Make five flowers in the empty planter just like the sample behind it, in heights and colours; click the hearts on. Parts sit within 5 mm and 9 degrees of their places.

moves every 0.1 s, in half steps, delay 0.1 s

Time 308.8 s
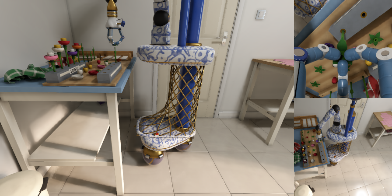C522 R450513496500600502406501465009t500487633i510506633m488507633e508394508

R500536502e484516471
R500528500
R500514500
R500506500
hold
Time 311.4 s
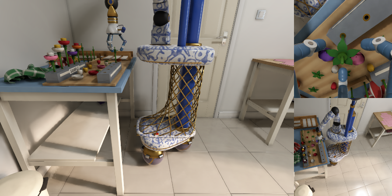C522 R450520496500600502406501465064t500461642i535521642m465520642e504397502

hold
hold
hold
R500496500
R500480502
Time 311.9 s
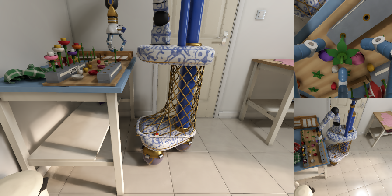C522 R450520496500600502406501465064t500460642i535520642m465520642e504397502

R499464506
R498452528
R491450553500502500500
R487474579500504500500
R486504597500506498500
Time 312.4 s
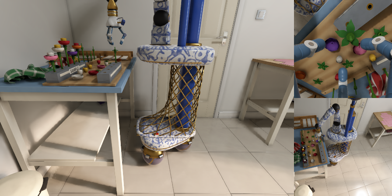C522 R449509504499600501406500466064t500460642i535520642m465520642e509392511

R485524603502508498500
R485534603502508500500
R487536601500506500500
R485536601500506502500e445518505
R485536601500508502500
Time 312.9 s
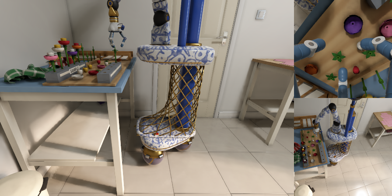C522 R445517531500600500404501472064t500460642i535520642m465520642e499393516

R485536601502508500500
R485536601502506500500
R485536601500506502500
R487534599500508502500
R487536599500508500500
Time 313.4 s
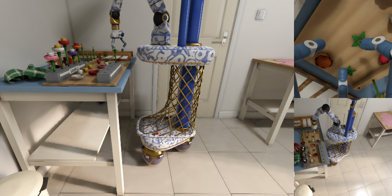C522 R442526556500600500403500477064t500460642i535520642m465520642e482400524

R486538597500506500500e441538553
R486538593e447540554
R490534573502502502500
R494528546
R498516522
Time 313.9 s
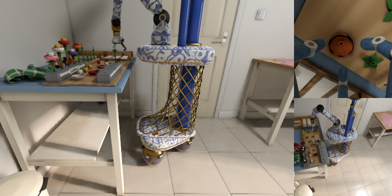C522 R438537582500600499402500482064t500460642i535520642m465520642e467410538

hold
R500500500
hold
hold
hold
R501512494
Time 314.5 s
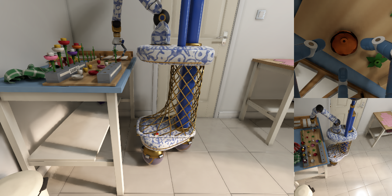C522 R438538584500600500402500482064t500460642i535520642m465520642e465412541

R501526490
R501536492
R500536496
R500526500
R500514500
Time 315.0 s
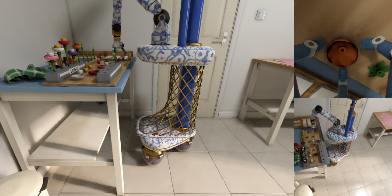C522 R438546582500600500402500482064t500460642i535520642m465520642e462415543

R500506500
hold
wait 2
Rt500504496i496498494m505497494
Rt500505494
Ri496498494m504498494
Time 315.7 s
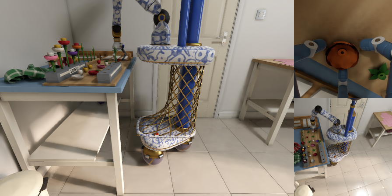C522 R438547582500600500402500482058t500462640i532518639m468518639e461417544

Rt500502497i496498495m504498495
Ri496498496m504498496
Rt500501499i496498498m504498498
Rt500502498i496498499m501499500
Rt500500501i495497499m499500500
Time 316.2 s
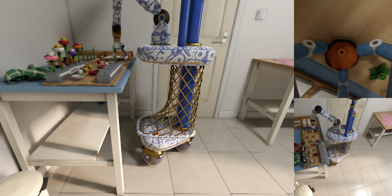C522 R438547582500600500402500482049t500465635i527516633m473516633e461416544

Rt500501501i497498498m503498498
Rt500504501i496497497m506496497
R500488500m506497497
R500468500t500506497i495496498m506497499
R504452478m505497499
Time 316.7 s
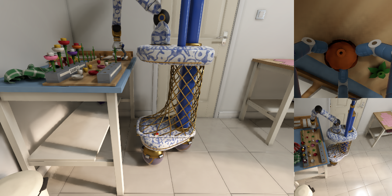C522 R438545582500600500402500482047t500465637i526515633m474515632e462416543

R507446444e537460443
R509448416
R510450403
R513452401
R513454399
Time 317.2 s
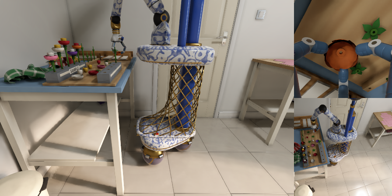C522 R440531563499600500402499482047t500466635i526515633m475516633e473405529

R513454397
R513454397e570472452
R513454399e572474462
R513452399e571476474
R513452399e567478486
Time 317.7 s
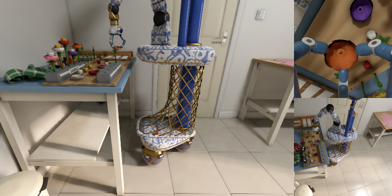C522 R444519536499600501402499482047t500466635i526515633m475516633e493396516

R511454399498500500500i494496497m504495498e561482493
R511454399
R513454401
R512460407
R511468419
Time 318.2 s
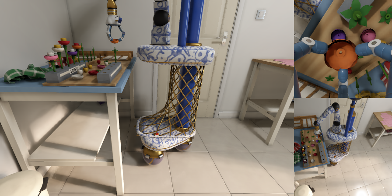C522 R447506508499600501402499482047t500465635i526515633m474515633e509391515

R507484444
R502504476
R498512496
R500508502
hold
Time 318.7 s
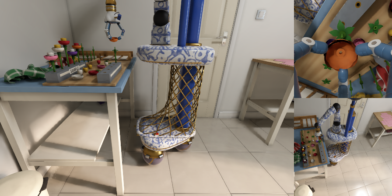C522 R448504499499600500402499482047t500465635i526515633m474515633e511391512

hold
hold
R496492502488500497500
R492484503476500494500
R485486509472500496500
R483496509476500496500
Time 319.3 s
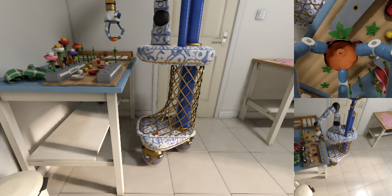C522 R447503499501600491402500482047t500465635i526515633m474515633e510391516

R490508505486500497500
R496514502
R500510500
hold
hold
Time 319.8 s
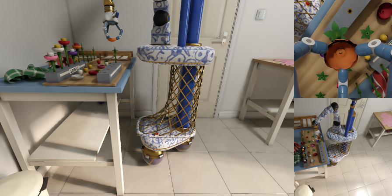C522 R445504500504598480402500482047t500465635i526515633m474515633e506392516

R508510495
R517518487
R519522484
R519522486
R513522491e498506482
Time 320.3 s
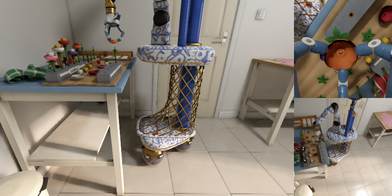C522 R448508497503598480402500482047t500465635i526515633m474515633e506392515

R504524498
R500528500
R500528500
R500518500
hold
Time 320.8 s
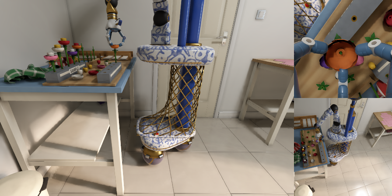C522 R449515496503598480402500482047t500465635i526515633m474515633e503394510

R500500502
Ri495495497
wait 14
Ri496496497m503495498
Rt500502500i498498499m502498500
Rt500500501i500500501m501500500
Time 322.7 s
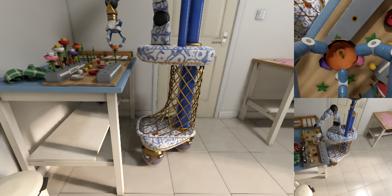C522 R449516496503598480402500482046t500465635i525514633m474515633e503394510

Rt500499500i501501500m499501500
Rt500498502i502501500m498501500
Rt500497503i503502500m497501501
Rt500496505i504502502m497501503
Rt500497504i506504507m494503507
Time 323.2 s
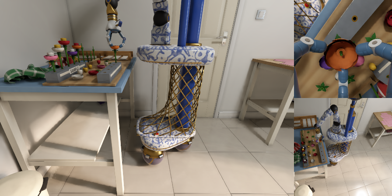C522 R449516496503598480402500482051t500463637i527515633m473516633e502394510

Rt500500502
Rt500501500
hold
hold
hold
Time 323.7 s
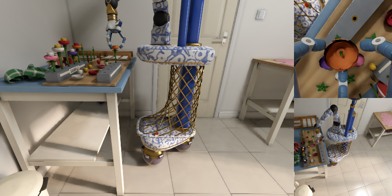C522 R449516496503598480402500482061t500461641i533519640m467519640e502394510

R500488500
R500472500
R493458511
R480450524502500500500
R462470543504500500500
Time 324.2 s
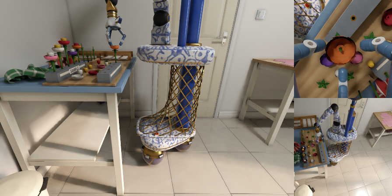C522 R449510497503598480402500482061t500461641i533519640m467519640e505392513

R446508562508500501500
R438534569510500501500
R440544569510500501500
R442546571508500503500e426540474
R442546571510500503500
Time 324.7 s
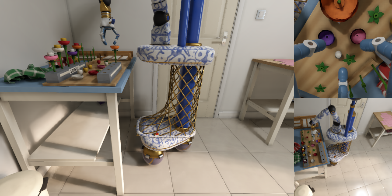C522 R437511511503599486402500482061t500461641i533519640m467519640e494397510

R440546569510500503500
R440546569510500503500
R440546569510500505500
R442546569510500505500
R442548569508500505500
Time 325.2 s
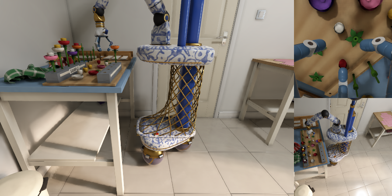C522 R419525532502600495402501482061t500461641i533519640m467519640e474410508

R444548565508500503500e440556517
R453546554506500503500e450552516
R469540535e464538517
R484526521e481522512
R493510507
